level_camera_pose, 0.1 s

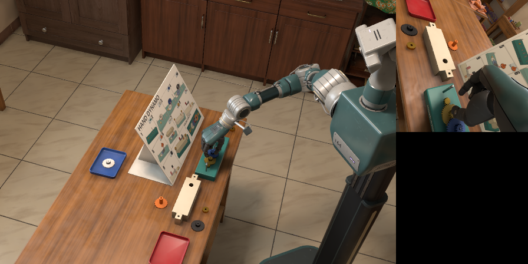R 133 1374 1278, -1 100 0, -89 -1 -46, 12, tips 15 28 124, 15 66 125, 6 44 74, -10 40 66, -22 39 59. Base. Camera 1481, 4 70 71, 100 -6 0
R533844570499600500411499454012t500500500i500500500m500500500r500500500l500500500 B500500500

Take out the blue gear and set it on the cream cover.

R535846580499600501411499454012
